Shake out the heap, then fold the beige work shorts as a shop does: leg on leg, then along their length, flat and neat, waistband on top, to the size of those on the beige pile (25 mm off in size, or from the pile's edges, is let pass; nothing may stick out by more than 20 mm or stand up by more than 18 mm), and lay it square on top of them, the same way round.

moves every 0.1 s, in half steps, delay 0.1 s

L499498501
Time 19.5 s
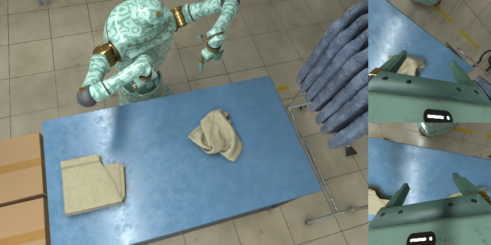C565 R470822442500600500579500562110e408784408 L552809477501600500579499562110e575765544

R499500501 B501503498
R499498501 B504510493
L501500501 B508521486
B511532478
B515541472
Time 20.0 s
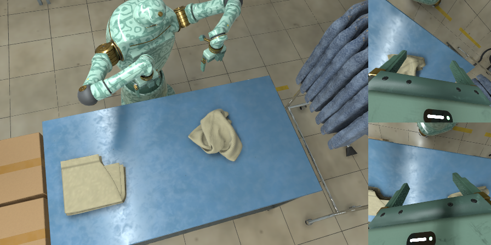C565 R473822443500600501580499559110e409784410 L555809475501600500580499559110e579765543

B518548466
B521554462
B523560459
B525563456
B525564455
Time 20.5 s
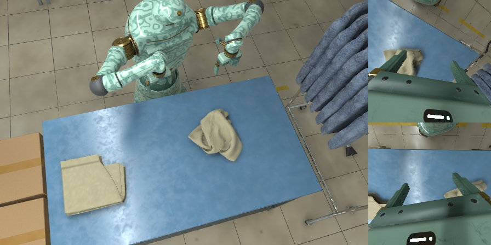C565 R489822448500600500588499548110e420784423 L574809469501600500588499548110e605765533

B525563456
B524561458
B522556461
B519551465
B516542471
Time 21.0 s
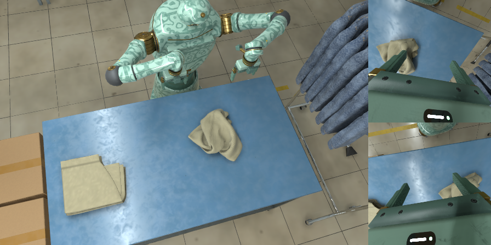C565 R507822451500600500594500534110e436784437 L595810458501600500594499534110e636765516

B513534477
B509524483
R497500501 B505514490
hold
hold
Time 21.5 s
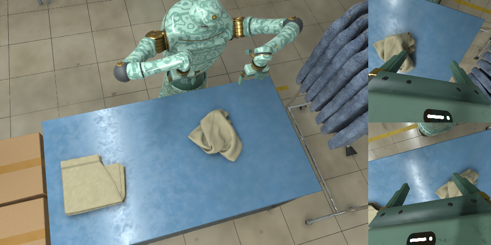C565 R515822451500600500596500528110e444784443 L604810452500600500596499528110e650765506

hold
hold
hold
hold
hold
L493510497500506500495
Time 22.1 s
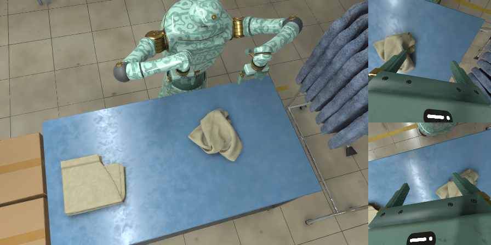C565 R515822451500600500596500528110e444784443 L603809453501600500596499528110e650765506

L484522492500514500490
L475532488500518500500
L471538486500522500495
L468544483500526500500
L467548481499528502496
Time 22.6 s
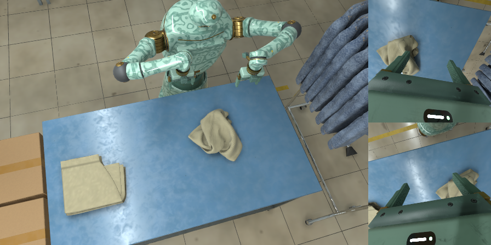C565 R515822451500600500596500528110e444784443 L598816450501600501599499515095e649768501

L460552480499530502500
L459554479498532499494
L457556479498534499500
L459556478499534502496
L459556478499534502500
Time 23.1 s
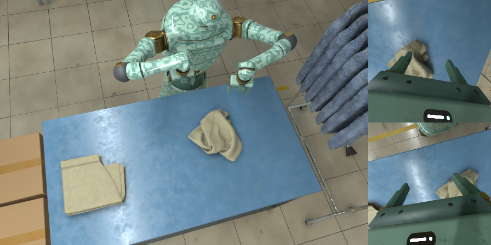C565 R515822451500600500596500528110e444784443 L588830444501600500599499487085e644777490

L461556478499532502495
L460552480499530502500
L462550481500530500495
L466546482498526499500
L469540486497524501495
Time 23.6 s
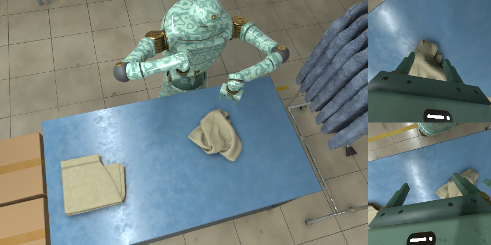C565 R515822451500600500596500528110e444784443 L578845439500600501591500458071e637789479

L475532488497520501500
L482526491500516500500
L489516496
hold
hold
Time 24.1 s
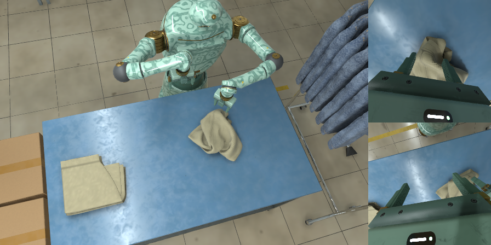C565 R515822451500600500596500528110e444784443 L572853435500600501583500444066e633796474

hold
L500498500
hold
L500506500
L498520499
L496536499
L496546499e500540496
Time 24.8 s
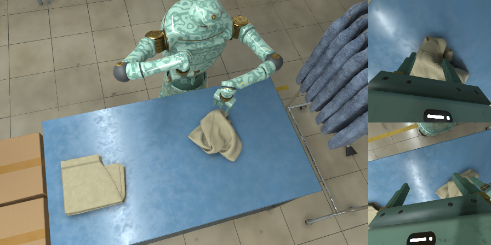C565 R515822451500600500596500528110e444784443 L572855435500600500583500444066e632797474

L494552498
L494554498
L494550498
L496540499
L498526499
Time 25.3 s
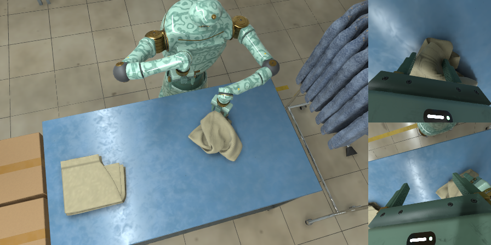C565 R515822451500600500596500528110e444784443 L571868434500600501583500444066e631807473

L500512500
hold
hold
L500500500500500500490
hold
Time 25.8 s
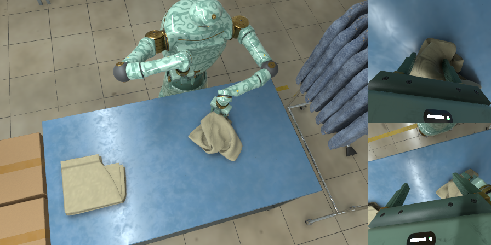C565 R515822451500600500596500528110e444784443 L570872434500600500583500444066e631810473

L499500502499500502495
hold
hold
hold
L500500500500500500490
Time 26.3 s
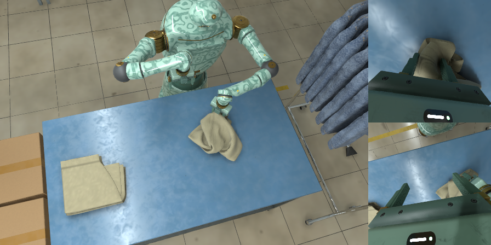C565 R515822451500600500596500528110e444784443 L570872434500600500583500444053e631810473

hold
hold
L499498502
L499498502500500500490
hold
hold
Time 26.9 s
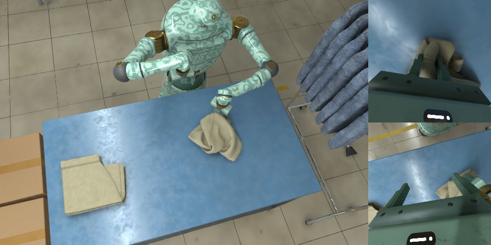C565 R515822451500600500596500528110e444784443 L571872434500600500583500444034e631810473

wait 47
L499500502500500500490
L499500502500500500490
L499500502500500500490
L500500500500500500497
hold
L499498502500502500503
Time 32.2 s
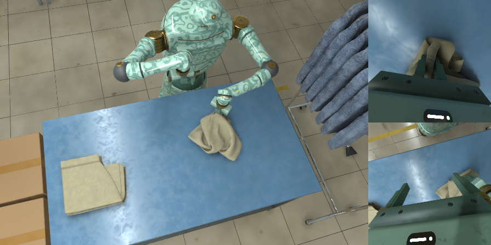C565 R515822451500600500596500528110e444784443 L570872434500600500583500444019e631810473

L499498502500502500491
L500500500500500500500
L500500500
hold
L499498502500500500494
